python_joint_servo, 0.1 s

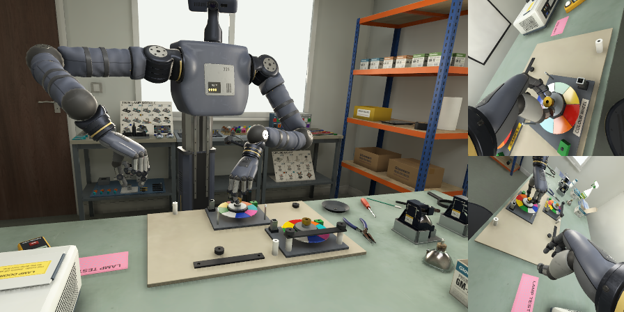R joints 51 88 -71 106 120 -52 -70, 401 -375 188, 0 0 -100, 34 94 0, 14, tips 15 27 124, 15 68 125, 6 44 74, -10 40 66, -21 39 60. L joints 27 23 -67 115 23 -67 19, 369 -44 78, 0 -1 -100, -58 81 0, 24, tips 16 -28 125, 24 -67 125, 6 -66 125, -9 -40 65, -21 -39 59. Torso joints 777. Base. Camera 1148 -489 444, -85 47 -24, 47 88 3
right.servo_j([0.890, 1.543, -1.236, 1.853, 2.093, -0.913, -1.216])
right.gripper.move(0.014)
right.move_thumb(0.015, 0.027, 0.124)
right.move_index(0.015, 0.068, 0.125)
right.move_middle(0.006, 0.044, 0.074)
right.move_ring(-0.010, 0.040, 0.066)
right.move_little(-0.021, 0.039, 0.060)
left.servo_j([0.468, 0.408, -1.164, 2.003, 0.403, -1.164, 0.339])
left.gripper.move(0.024)
left.move_thumb(0.016, -0.028, 0.125)
left.move_index(0.024, -0.067, 0.125)
left.move_middle(0.006, -0.066, 0.125)
left.move_ring(-0.009, -0.040, 0.065)
left.move_little(-0.021, -0.039, 0.059)
torso.move(0.777)
base.move(0.000, 0.000, 0.000)

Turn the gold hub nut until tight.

right.servo_j([0.890, 1.540, -1.236, 1.852, 2.090, -0.913, -1.214])
right.move_thumb(0.015, 0.027, 0.125)
right.move_middle(0.006, 0.043, 0.074)
left.servo_j([0.359, 0.328, -1.129, 2.025, 0.124, -1.314, 0.600])
left.gripper.move(0.018)
left.move_thumb(0.015, -0.033, 0.125)
left.move_index(0.023, -0.062, 0.126)
left.move_middle(0.006, -0.068, 0.126)
left.move_ring(-0.010, -0.041, 0.067)
